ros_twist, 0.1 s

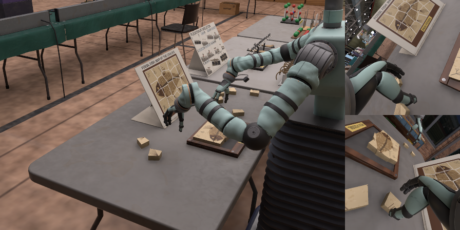R 480 -126 52, 0 0 -100, 44 90 0, 51, tips 13 7 105, 18 71 106, 3 72 105. L 521 303 103, 0 0 -100, -94 34 -1, 56, tips 13 -5 105, 18 -73 105, 3 -74 106. Base. Camera -55 1443 771, 41 -80 -44, -88 -47 2

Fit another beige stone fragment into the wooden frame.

right_twist: {linear: {x: 0.002, y: -0.003, z: -0.072}, angular: {x: 0.00, y: 0.00, z: 0.00}}
right_gripper: {position: 0.051}
right_thumb: {thumb_x: 0.000, thumb_y: 0.000, thumb_z: 0.000}
right_index: {index_x: 0.000, index_y: 0.000, index_z: 0.000}
right_middle: {middle_x: 0.000, middle_y: 0.000, middle_z: 0.000}
left_twist: {linear: {x: 0.000, y: 0.000, z: 0.000}, angular: {x: 0.00, y: 0.00, z: 0.00}}
left_gripper: {position: 0.056}
left_thumb: {thumb_x: 0.000, thumb_y: 0.000, thumb_z: 0.000}
left_index: {index_x: 0.000, index_y: 0.000, index_z: 0.000}
left_middle: {middle_x: 0.000, middle_y: 0.000, middle_z: 0.000}
cmd_vel: {linear: {x: 0.000, y: 0.000}, angular: {z: 0.00}}
